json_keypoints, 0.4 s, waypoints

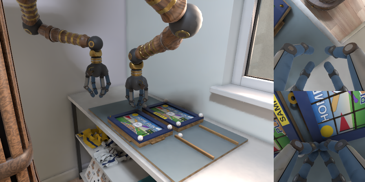R 546 129 67, 1 -1 -100, -44 90 -1, 9, tips 0 -13 177, 13 -1 176, 0 16 178, -15 -1 176. L 392 299 125, 0 0 -100, -100 0 0, 44, tips 0 32 179, 32 0 179, 0 -32 179, -31 0 178. Base. Camera -50 -713 488, 55 78 -31, 82 -58 0
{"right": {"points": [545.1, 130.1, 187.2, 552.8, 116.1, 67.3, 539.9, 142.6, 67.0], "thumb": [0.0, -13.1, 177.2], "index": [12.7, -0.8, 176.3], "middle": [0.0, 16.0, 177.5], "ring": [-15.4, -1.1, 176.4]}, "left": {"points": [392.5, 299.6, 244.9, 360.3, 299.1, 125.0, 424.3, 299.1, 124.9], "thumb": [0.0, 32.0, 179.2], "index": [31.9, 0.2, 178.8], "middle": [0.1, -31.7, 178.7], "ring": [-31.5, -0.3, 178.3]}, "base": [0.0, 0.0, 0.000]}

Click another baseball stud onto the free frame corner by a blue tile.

{"right": {"points": [545.2, 130.1, 181.2, 550.9, 120.0, 61.3, 541.8, 138.7, 61.1], "thumb": [0.0, -11.1, 176.2], "index": [10.9, 1.1, 175.6], "middle": [0.0, 10.0, 174.5], "ring": [-13.4, 0.9, 175.4]}, "left": {"points": [393.3, 298.6, 245.0, 360.9, 298.7, 125.1, 425.6, 298.7, 125.0], "index": [32.1, 0.2, 178.9], "middle": [0.1, -32.3, 178.8], "ring": [-31.4, -0.3, 178.5]}, "base": [-0.4, -0.3, 0.000]}
